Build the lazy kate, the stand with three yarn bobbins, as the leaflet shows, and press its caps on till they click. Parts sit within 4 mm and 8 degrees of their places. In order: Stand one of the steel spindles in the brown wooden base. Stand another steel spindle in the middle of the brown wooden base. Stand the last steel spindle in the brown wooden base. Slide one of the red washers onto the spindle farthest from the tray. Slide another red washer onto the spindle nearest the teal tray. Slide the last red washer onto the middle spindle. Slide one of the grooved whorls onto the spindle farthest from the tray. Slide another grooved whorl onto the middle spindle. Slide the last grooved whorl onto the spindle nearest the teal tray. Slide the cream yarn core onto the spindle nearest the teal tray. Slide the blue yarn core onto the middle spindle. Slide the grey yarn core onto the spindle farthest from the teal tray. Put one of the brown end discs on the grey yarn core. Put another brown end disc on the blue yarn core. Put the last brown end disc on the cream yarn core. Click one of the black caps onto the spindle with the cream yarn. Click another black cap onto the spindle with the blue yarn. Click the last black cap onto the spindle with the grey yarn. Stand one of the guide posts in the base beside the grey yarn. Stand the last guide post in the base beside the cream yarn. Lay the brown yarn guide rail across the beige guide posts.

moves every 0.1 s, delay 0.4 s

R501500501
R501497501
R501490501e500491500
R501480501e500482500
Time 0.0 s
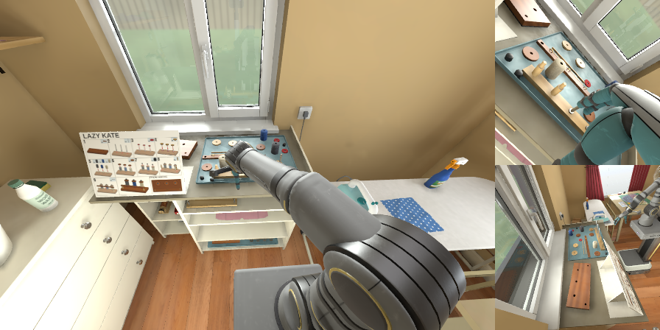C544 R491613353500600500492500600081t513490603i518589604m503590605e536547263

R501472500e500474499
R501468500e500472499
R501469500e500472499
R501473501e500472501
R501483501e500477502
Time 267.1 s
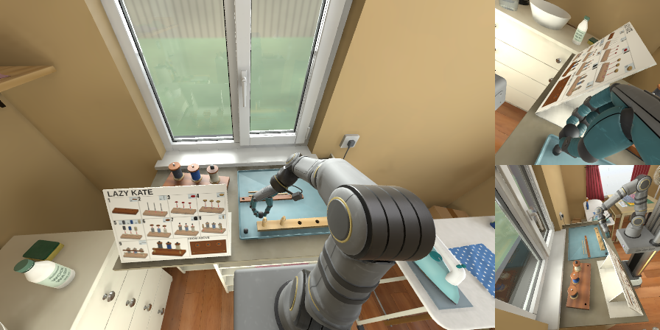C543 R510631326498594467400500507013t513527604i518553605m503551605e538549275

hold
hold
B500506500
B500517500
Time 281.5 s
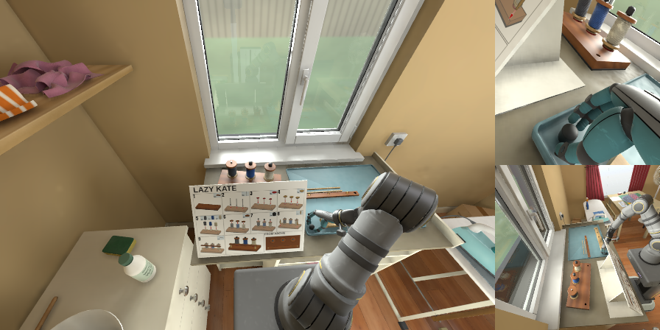C544 R571672337471594482449500586027t513520605i518559605m503559605e569564297

Rt499504500i500495500m500495500
Rt499500500i500499500m500495500
Ri499500500m500495500
Rm500495500
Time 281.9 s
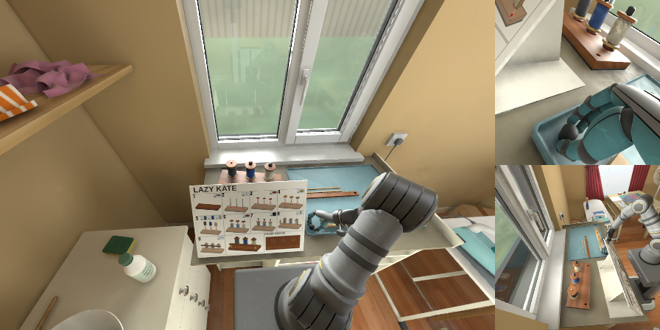C544 R571672337471594483449500586019t513524605i518555605m503555605e569564297

Rt501508498i499495499m500499499
Rt501514496i500491497m500499498
Rt501511497i500494498m500500499
Rt501511497i500493498m500498499
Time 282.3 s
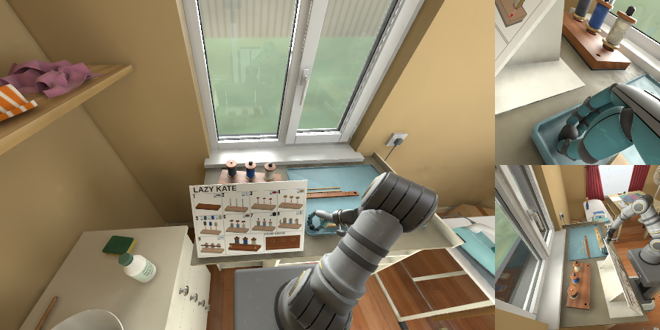C544 R571672337471594483449500586016t512523605i518554606m503550606e569564297

Rt501512497i499492498
Rm500496499
Ri499491497
Rt501512496i500490497m501496498
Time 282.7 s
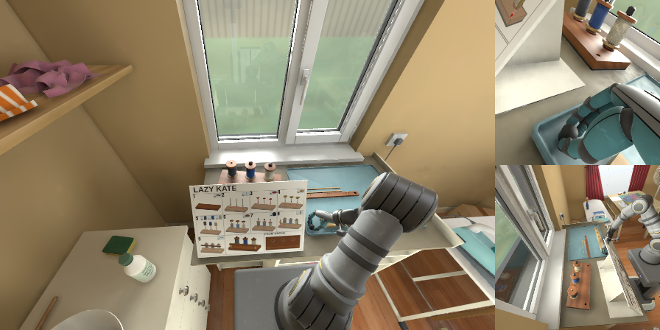C544 R571672337471594483449500586014t512526604i518553605m503551605e569564297

Rt502513496
R500494500
R500482500t502514496
R499467503
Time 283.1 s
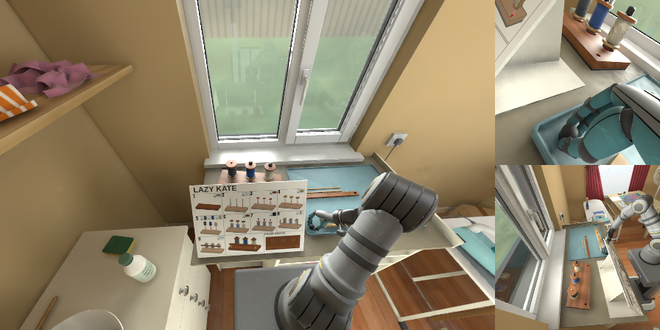C544 R571672337471594483449500586013t512526604i517553606m503550605e569564297

R497453508i499490497m500495498
R494447519500501500500
R490449534500503500500t502515495i499489496
R487455546500504500500t502516495i499488496
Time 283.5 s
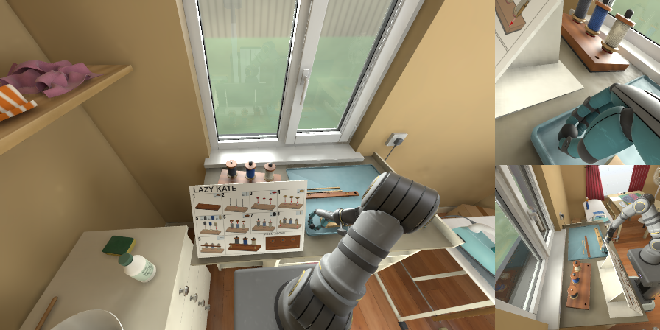C544 R571669337471594483449500586013t513526604i518552606m504551605e568563296

R484460554500505501500
R483463557500505501500
R481464557500505501500
R477465556500505500500
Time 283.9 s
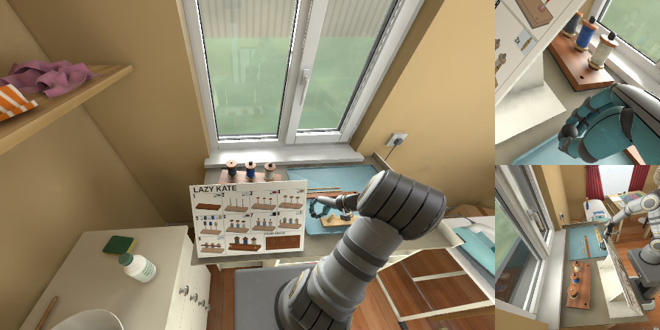C544 R569653344471594483450500587013t513526604i518552606m504551605e560556291

R472468555500505500500
R465471553501505500500
R459476550501505500500
R452480545501504500500
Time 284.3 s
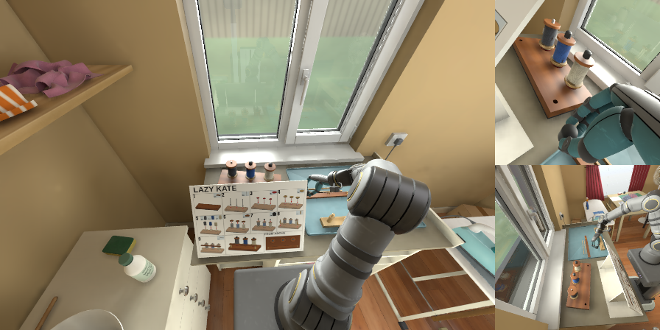C544 R563640363470594484455501589013t513526605i518552606m504551605e556555293

R446485540501504500500
R441490535501504500500
R438495531501504500500
R436498527500504500500
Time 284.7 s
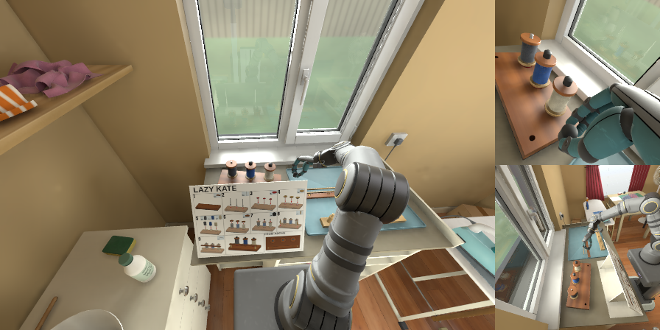C544 R551631380469594486460501592013t513526605i518552606m504551605e552557297

R435499525500503500500
R434499524501503501500
R435500524501503501500
R435500524501503500500
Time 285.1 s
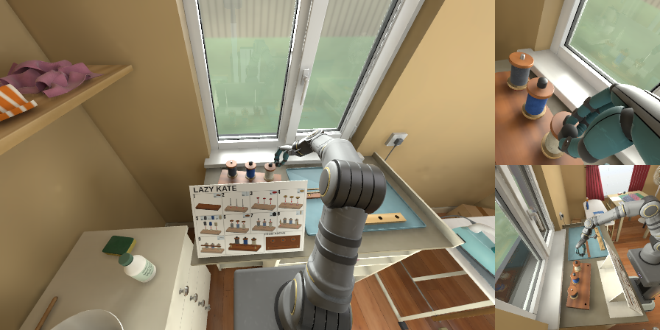C544 R532628392469594487464501593013t513526605i518552606m504551605e547558301

R435500524501503500500
R435500524501503500500
R436499523501503500500
R444503520500503500500
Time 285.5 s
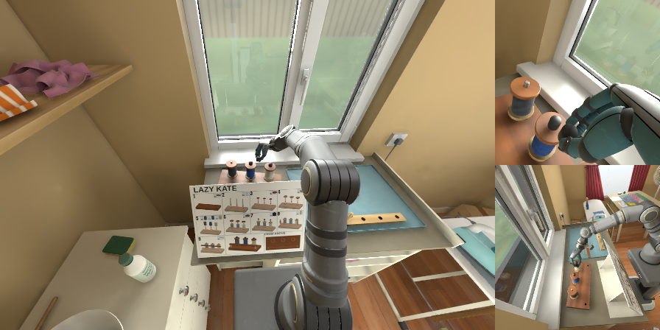C544 R510628400468594488467501594013t513526605i518552606m504551605e540561306

R458510515
R475514509
R489510505501501501500
hold
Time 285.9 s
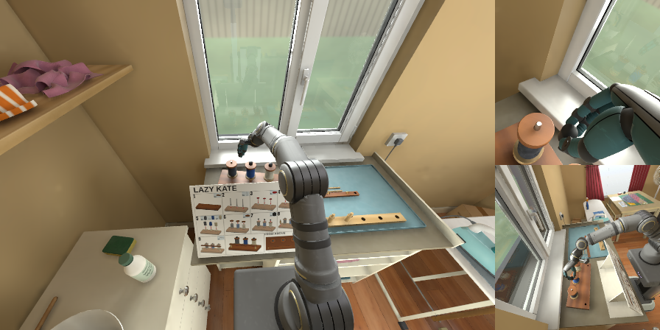C544 R488628407468594489470501595013t513526605i518552606m504551605e530567312

Rt503516495
hold
hold
hold
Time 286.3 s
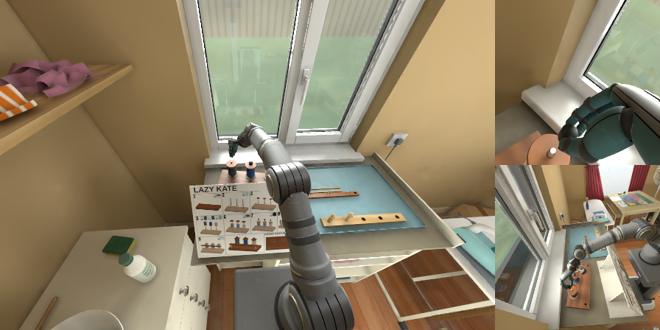C544 R480632410468594490472501596013t513526605i518552606m504551605e524573316

hold
hold
R501499499
hold
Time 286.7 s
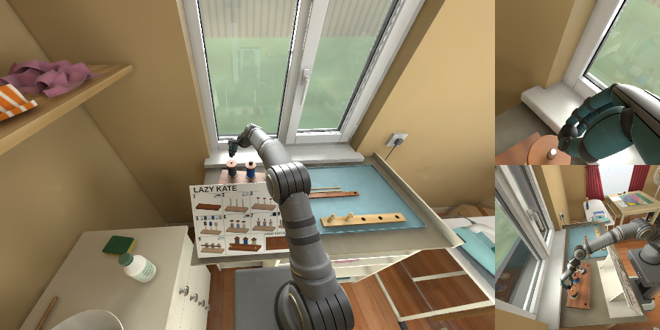C544 R479632411467594490472500596013t513526605i518552606m504551605e524573316

hold
R501500500
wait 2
R501501500
R501503499
R501505498
R501506498
R501507498
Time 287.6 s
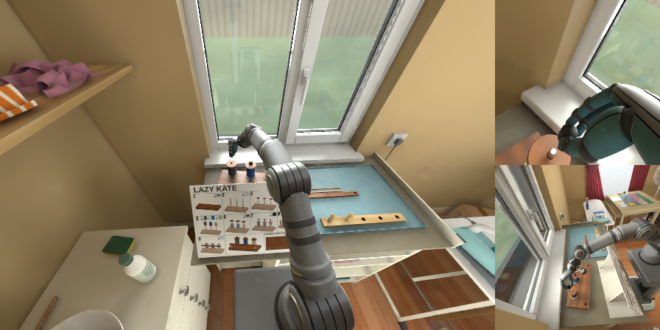C544 R479632410467594490472500596013t513526605i518552606m504551605e524573316

R501507499
R501507499500500499500
R500507499
R500507498
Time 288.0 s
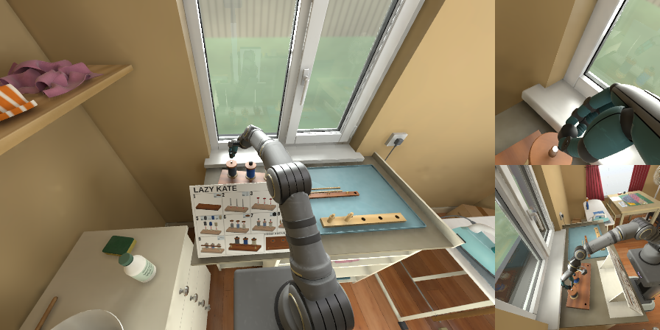C544 R479633410467594490472500596013t513526605i518552606m504551605e524573316

R500507498
R501506498
R501506499
R501507498
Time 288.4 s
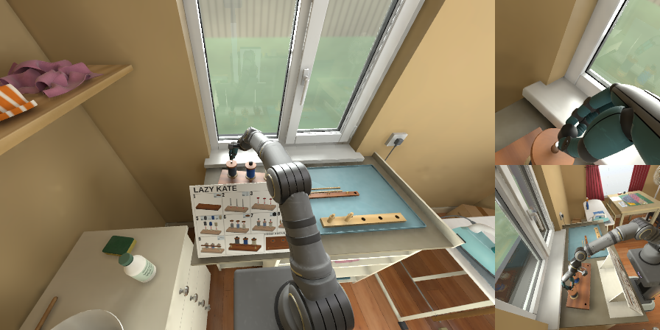C544 R479636410468594490472500596013t513526605i518552606m504551605e524573316

R500507498
R500507498
R500509499i499487495
R501500501
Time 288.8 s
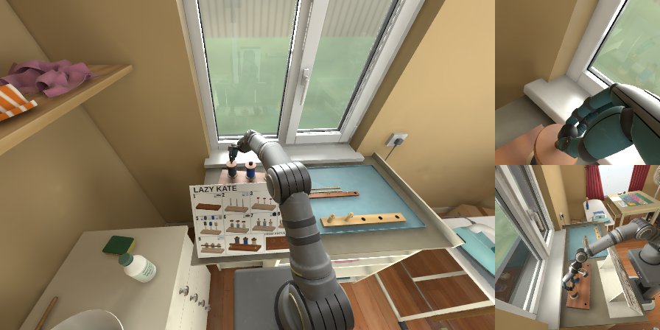C544 R479638409468594490472500596013t513526605i518552606m504551605e524574316

hold
hold
hold
hold
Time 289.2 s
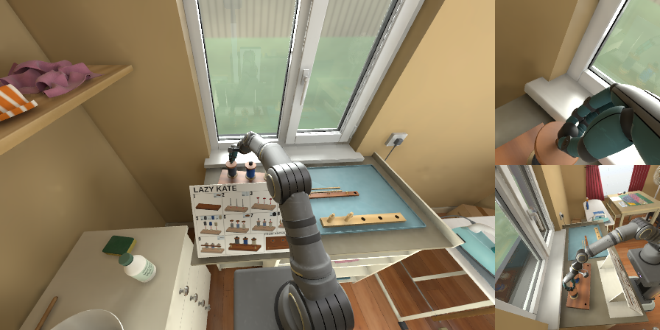C544 R479639409468594491472500596012t514526605i518553606m504549605e524574317

R500499500
hold
R500501500
R501503500m500499500
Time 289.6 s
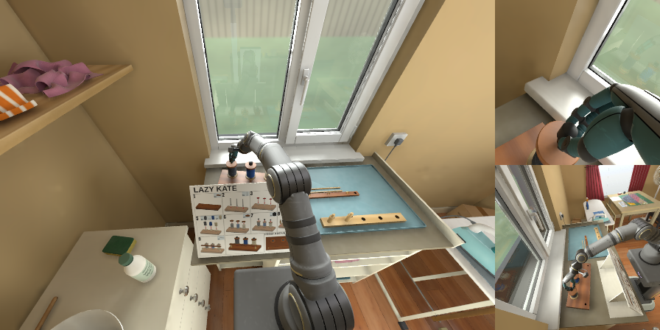C544 R479639409468594490472500596012t513526605i519553606m504548604e524574316

R501506500
R501507500
R501506500
hold
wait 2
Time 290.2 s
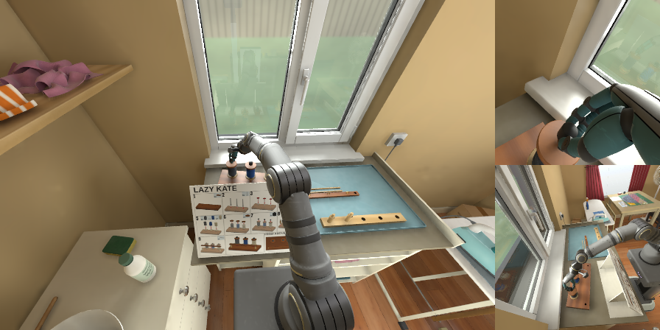C544 R479640409468594490472500596012t513526605i519553606m504549605e524574317

hold
R501503500
R501505500
R501507500
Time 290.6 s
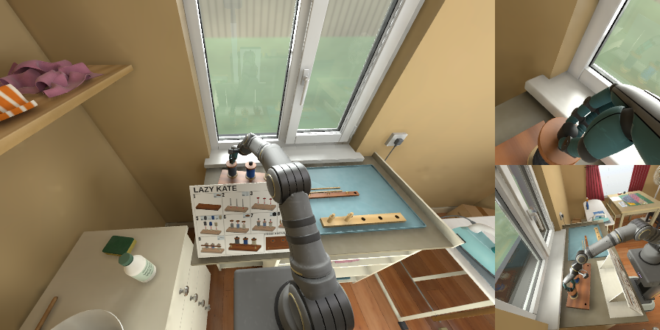C544 R479641409468594490472500596012t513526605i519553606m504549605e524574317

hold
R500506500
hold
hold
R500504500
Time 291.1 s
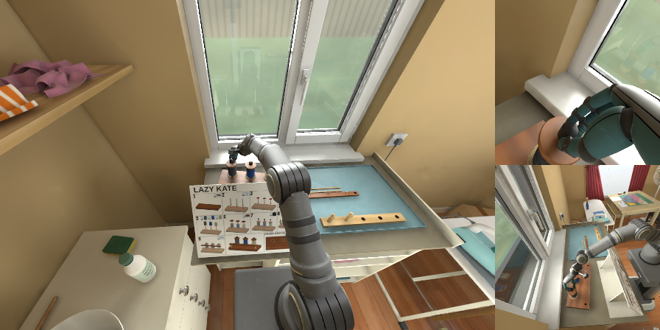C544 R479642409468594491472500596012t513526605i519552605m504548604e524575317

R500502500
R500500500
R500498500
hold
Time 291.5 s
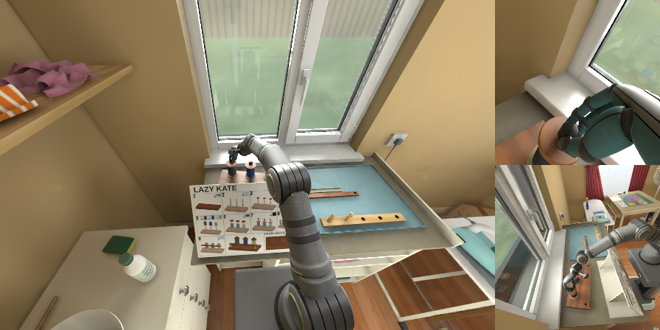C544 R481645406467594491474500596012t514526605i519552605m504548604e525577314

hold
hold
hold
hold
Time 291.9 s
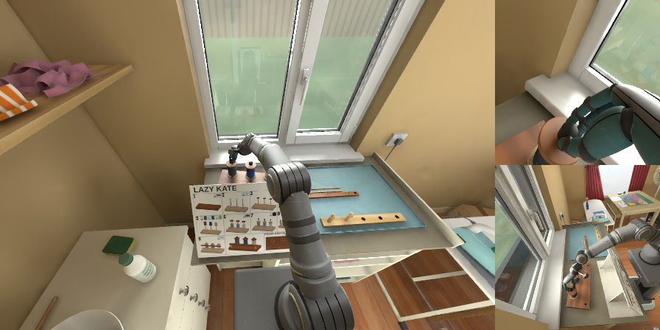C544 R479641409468594490472500596012t513526605i519552605m504549605e524574317

R501498500
R501497500
R501496500
hold
R501497500
hold
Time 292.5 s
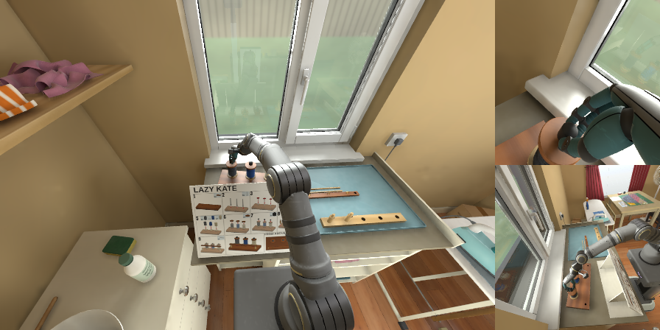C544 R479641409468594490472500596012t513526605i519552605m504549605e524574317

hold
hold
hold
R500494500
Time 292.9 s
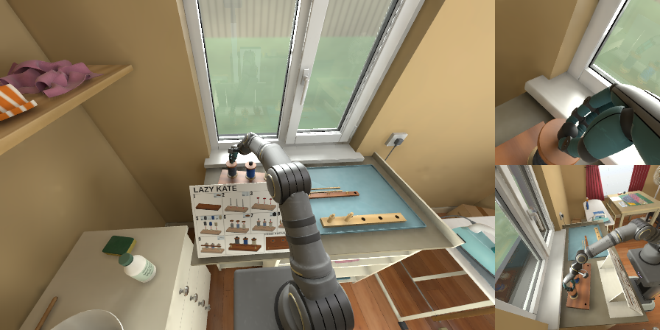C544 R479640409468594490472500596012t513526605i519552605m504549605e524574317

R500488500
R500485500
R501486500
R501491500
hold
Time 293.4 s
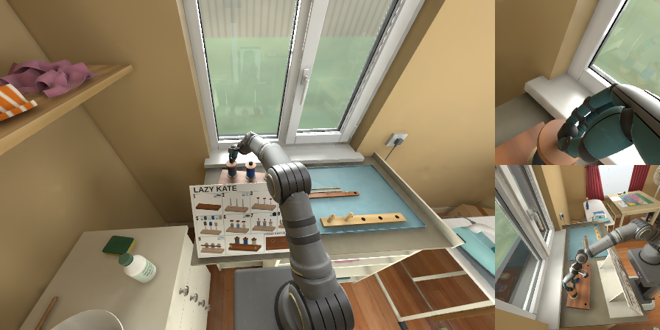C544 R479640409468594490472500596012t513526605i519552605m504549605e524574317

hold
hold
hold
R501502499
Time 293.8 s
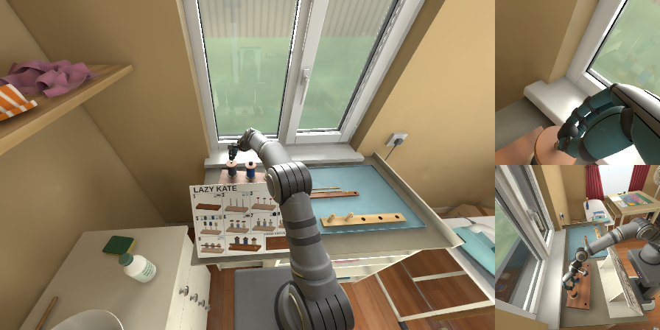C544 R479635409468594490472500596012t513526605i519552605m504549605e524573316

R501504499
R501506499
R501507500
R501507500
R501507500
R501507500
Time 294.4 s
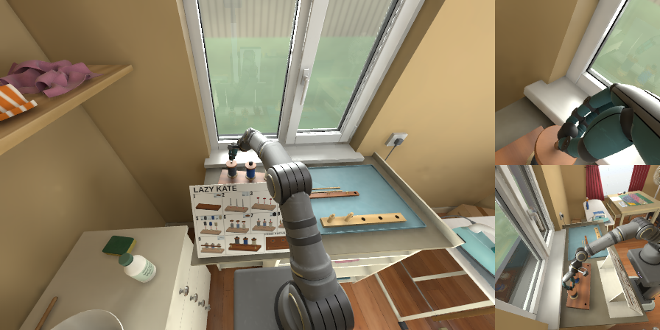C544 R479636409468594490472500596012t513526605i519552605m504549605e524573316

R501507500
R501507500
R500507500
R500507499
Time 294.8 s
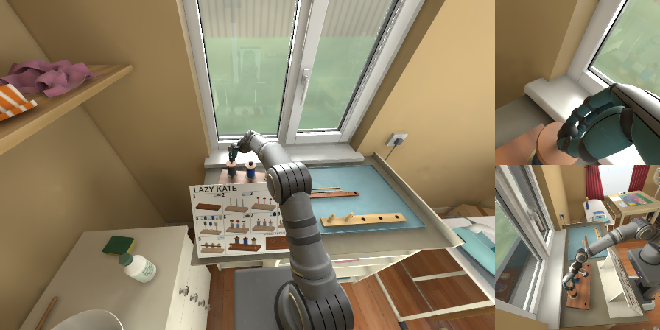C544 R479638409468594490472500596012t513526605i519552605m504549605e524573316

R500505499
hold
hold
hold
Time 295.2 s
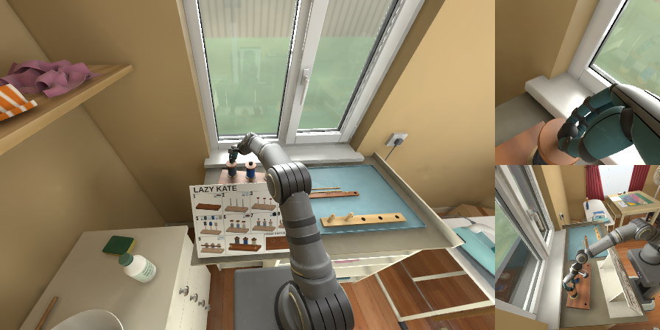C544 R479641409468594490472500596012t513526605i519552605m504549605e524574317

R501501500
R501499500t502512496i498490496
Rt501504499i499496499m500499500
R500499500t500499500i500501500m500501500
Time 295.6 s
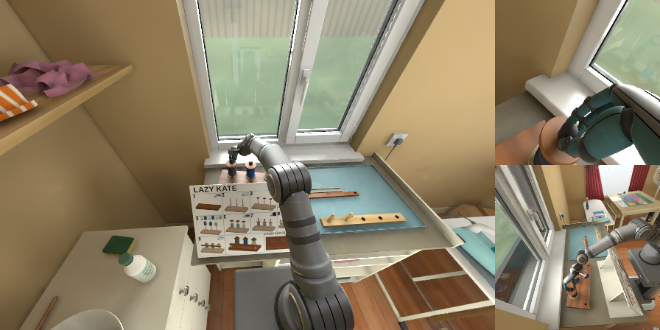C544 R479642409468594491472500596012t513526605i519552605m504549605e524574317

Rt500499500i501501500m500502500
Rt500498500i501502500m500503500
Rt500498500i500502500m500503500
Rt500495500i500505500m500507500
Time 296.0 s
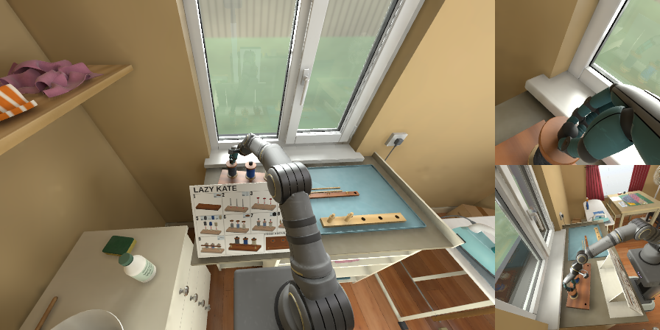C544 R479641409468594490472500596013t513525605i518553605m503549605e525574317

Rt500494500i499506500m500509500
Rt500496500i499504500
hold
hold
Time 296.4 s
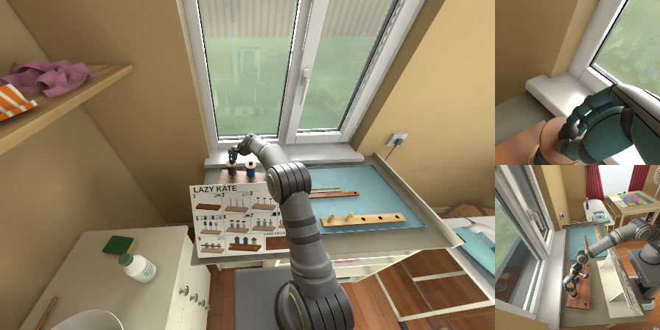C544 R479641409468594490472500596018t513523605i519556605m503552605e524574317

hold
hold
hold
R499499499501500494500
R498499499503500488500
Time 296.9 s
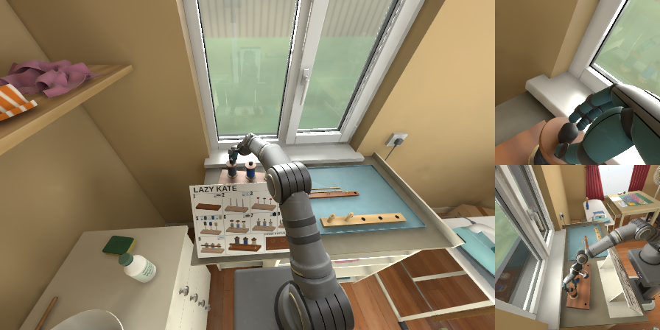C544 R479641409468594490472500596029t513519605i518560605m503560605e524574317

R497499498505500483500
R496499498506500481500
R496498498506500481500
R496498499505500482500
R498498499504500487500
hold
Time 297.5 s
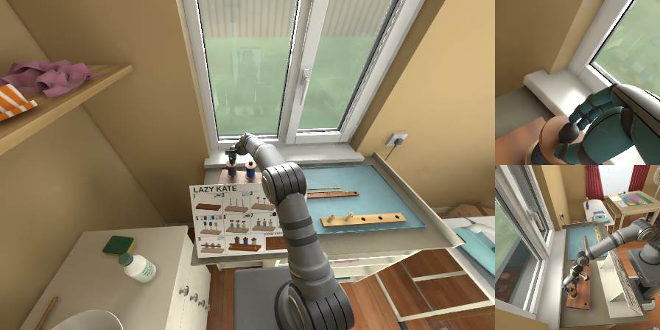C544 R479642408478597493472501596029t513519605i518560605m503560605e520574315

hold
Rt500504500i500497500m500498501
Rt500507500i500494500m500496501
Rm500496500
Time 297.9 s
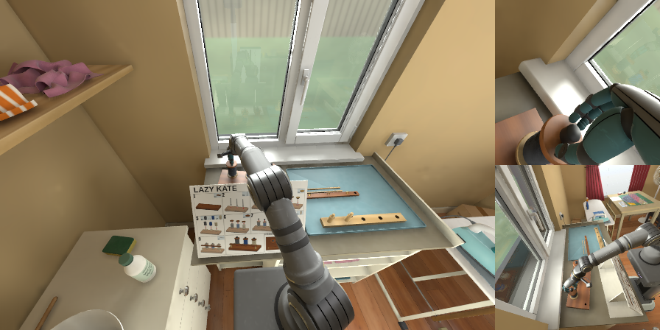C544 R478641408498600499472500596029t513519605i518560605m503560605e512574312

Rt500506500i500494500m500494500
Rt500505500i500494500m500494500
Rt500503500i500494500m500495500
Rt500500499i500499499m500494499
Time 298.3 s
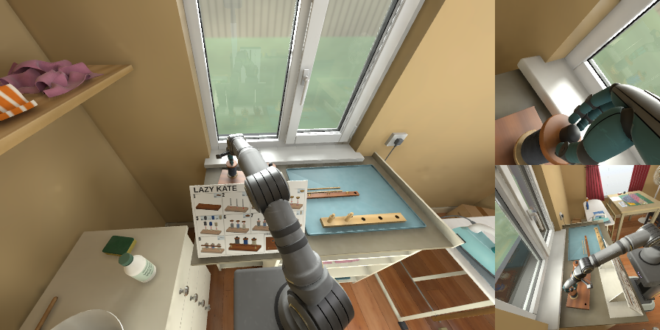C544 R478641408500600500472500596025t513521605i518558606m503559606e511574311

Rt500508498i500495498m500498499
Rt501515495i499492497m500497498
Rt501518494i499491497
Rt501513496i499493498
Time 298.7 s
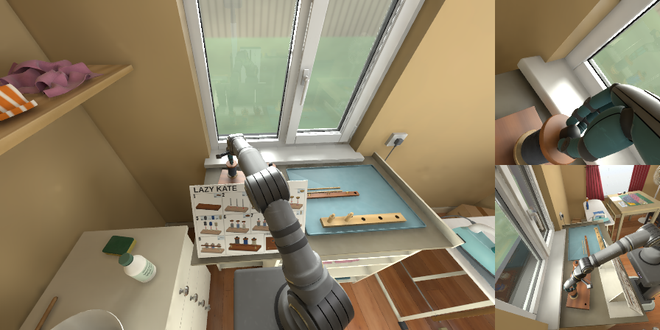C544 R478641408500600500472500596015t513525605i518553606m503553606e511574311

Ri500492497m500496498
Rm501495498
hold
hold
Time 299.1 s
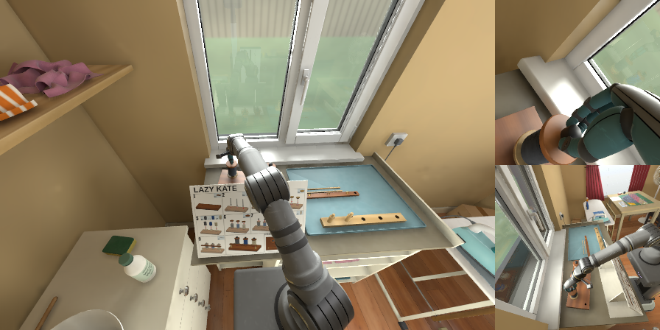C544 R478641408500600500472500596013t513527604i518552605m503553605e511574311

R501498500
R501497500t501513496i499492498m500495498
R501495500
R501495500
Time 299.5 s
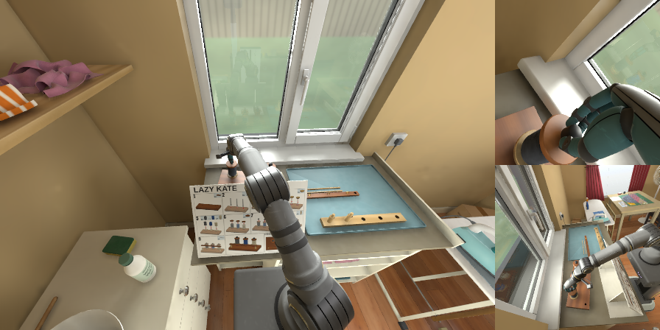C544 R478641408500600500472500596013t513527604i518551605m504553605e511574311

Ri499491497
Rt501514496
Rm500494498
Rt502515495
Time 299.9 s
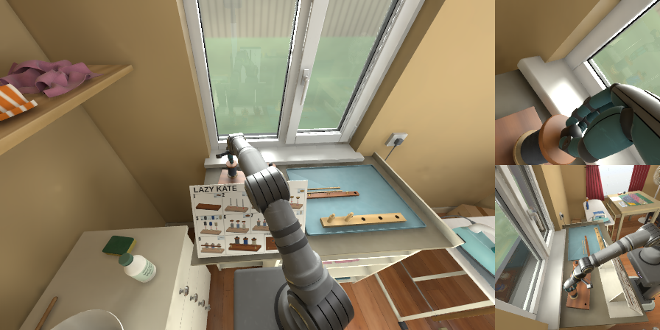C544 R478641408500600500472500596013t513527604i518551605m504553605e512574311

hold
hold
R501492500t501515495i499490497
R501484500t501516494i499490496
